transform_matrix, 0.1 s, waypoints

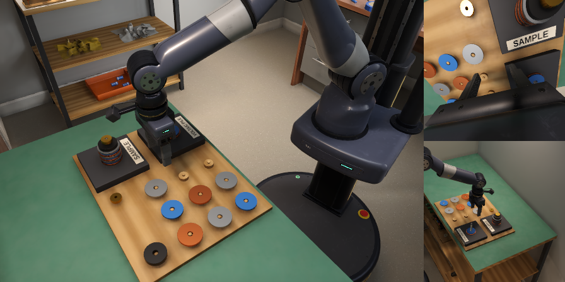R 533 -265 89, -1 0 -100, -25 -97 0, 68. Base. Camera 885 209 656, -56 -48 -68, -66 75 1
matrix: 0.969 -0.247 -0.008 0.533 -0.247 -0.969 0.003 -0.265 -0.008 -0.001 -1.000 0.089; gripper: 0.068
base: 0.000 0.000 0.000

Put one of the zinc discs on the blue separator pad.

matrix: 0.972 -0.234 -0.004 0.553 -0.234 -0.972 0.006 -0.251 -0.005 -0.005 -1.000 0.076
